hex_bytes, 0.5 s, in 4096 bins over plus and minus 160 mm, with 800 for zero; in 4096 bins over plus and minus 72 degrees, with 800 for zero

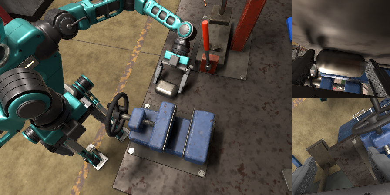R -212 438 135, 0 100 0, 64 0 77, 94. L 2 657 383, -38 58 -73, 89 0 -46, 94. Camera 680, -11 89 45, 99 13 0

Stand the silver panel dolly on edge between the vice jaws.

8008008008008008000007FC80382F8008008005C9
